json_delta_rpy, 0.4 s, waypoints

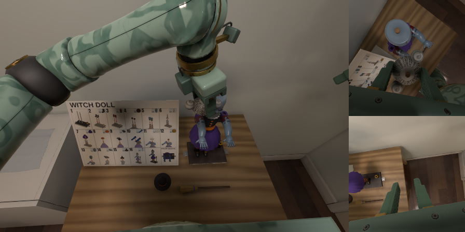R 423 -476 423, 33 3 -94, 8 -100 0, 29. L 376 -91 400, 8 -24 -97, -93 -35 1, 52. Base. Head -3 52. Camera 124 -5 680, 61 -3 -79, -6 -100 0

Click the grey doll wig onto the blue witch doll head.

{"right": {"position": {"x": 0.1, "y": -0.1, "z": 0.0}, "rotation": {"roll": 0.1, "pitch": 0.0, "yaw": 0.0}}, "left": {"position": {"x": 19.6, "y": -42.5, "z": 6.8}, "rotation": {"roll": -0.5, "pitch": -0.9, "yaw": -0.6}, "grip": 0.38}, "base": {"forward": -0.1, "left": -0.2, "turn_left": 0.0}}
